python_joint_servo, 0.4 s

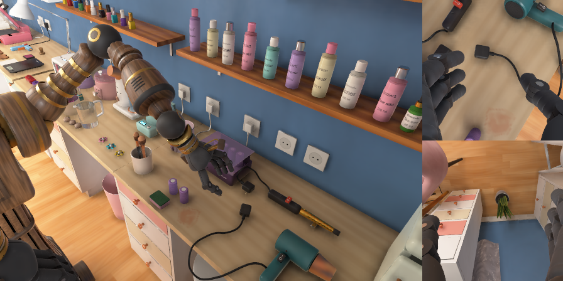R joints 111 -22 6 8 -115 -66, 666 29 319, 0 0 -100, 0 100 0, 126, tips 0 -75 145, 23 74 147, 0 74 147, -23 74 147. L joints -21 137 100 -87 41 -29, 619 551 200, 48 38 -79, 48 -87 -12, 66, tips 0 43 145, 23 -41 147, 0 -41 147, -23 -41 147. Torso joints 559. Camera 1001 78 798, -54 59 -60, 73 69 3
right.servo_j([1.932, -0.388, 0.097, 0.148, -1.999, -1.143])
right.gripper.move(0.126)
right.move_thumb(0.000, -0.075, 0.145)
right.move_index(0.023, 0.074, 0.147)
right.move_middle(0.000, 0.074, 0.147)
right.move_ring(-0.023, 0.074, 0.147)
left.servo_j([-0.368, 2.394, 1.737, -1.519, 0.722, -0.514])
left.gripper.move(0.066)
left.move_thumb(0.000, 0.043, 0.145)
left.move_index(0.023, -0.041, 0.147)
left.move_middle(0.000, -0.041, 0.147)
left.move_ring(-0.023, -0.041, 0.147)
torso.move(0.559)

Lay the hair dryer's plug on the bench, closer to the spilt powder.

right.servo_j([1.942, -0.387, 0.078, 0.151, -1.991, -1.145])
left.servo_j([-0.562, 2.364, 1.632, -1.573, 0.649, -0.576])
